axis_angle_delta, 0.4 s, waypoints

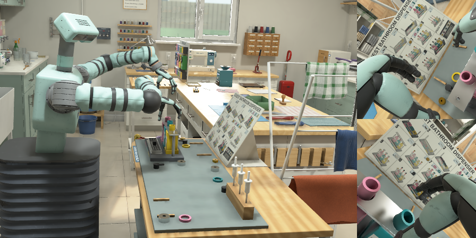R 502 119 177, 17 6 -98, 99 2 17, 81, tips 15 -10 103, 19 89 104, 4 80 106. L 497 259 275, 0 0 -100, -94 34 0, 61, tips 13 -3 105, 20 -76 106, 6 -76 105. Base. Camera 198 -1735 631, 18 95 -24, 98 -17 5

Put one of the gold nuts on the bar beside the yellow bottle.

right position: 0.2 -0.2 0.3; rotation: -0.61 0.79 -0.07 0.5; gripper: 7.9; thumb: -0.2 0.5 0.1; index: 0.1 -0.9 0.1; middle: 0.0 0.1 0.0
left position: 0.0 0.0 0.0; rotation: 0.36 -0.05 -0.93 0.5; gripper: 6.2; thumb: 0.0 0.0 0.0; index: 0.0 -0.1 0.0; middle: 0.0 0.0 0.0
base: 0.0 0.1 0.0
